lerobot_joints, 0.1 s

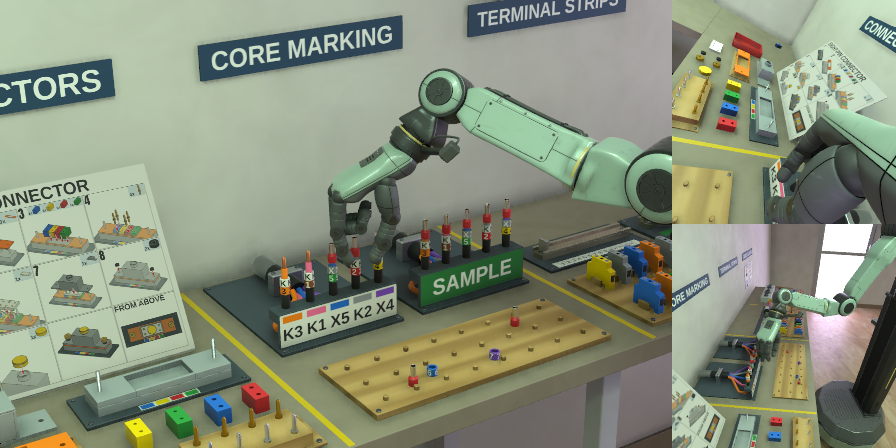R joints -13 25 83 27 -78 -37, 659 250 156, -3 7 -100, 60 80 4, 8, tips 19 36 148, 21 76 150, 8 51 85, -14 49 79. Torso joints 761. Base. Camera -477 1261 804, 71 -60 -37, -66 -76 -3
{"j1.pos": -13.2, "j2.pos": 24.6, "j3.pos": 82.8, "j4.pos": 27.0, "j5.pos": -78.3, "j6.pos": -37.2, "grip.pos": 7, "thumb_x.pos": 19.1, "thumb_y.pos": 36.2, "thumb_z.pos": 148.5, "index_x.pos": 20.8, "index_y.pos": 75.6, "index_z.pos": 150.4, "middle_x.pos": 8.3, "middle_y.pos": 51.4, "middle_z.pos": 85.2, "ring_x.pos": -13.8, "ring_y.pos": 48.7, "ring_z.pos": 79.0, "t1.pos": 761.1, "forward.pos": 0.0, "left.pos": 0.0, "turn_left.pos": 0.0}

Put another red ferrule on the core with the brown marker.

{"j1.pos": -15.8, "j2.pos": 18.2, "j3.pos": 90.0, "j4.pos": 25.5, "j5.pos": -79.0, "j6.pos": -34.5, "grip.pos": 7, "thumb_x.pos": 19.4, "thumb_y.pos": 36.0, "thumb_z.pos": 148.5, "index_x.pos": 20.8, "index_y.pos": 75.3, "index_z.pos": 150.4, "middle_x.pos": 8.3, "middle_y.pos": 51.2, "middle_z.pos": 87.4, "ring_x.pos": -13.8, "ring_y.pos": 48.9, "ring_z.pos": 78.7, "t1.pos": 761.2, "forward.pos": 0.1, "left.pos": 0.0, "turn_left.pos": 0.0}
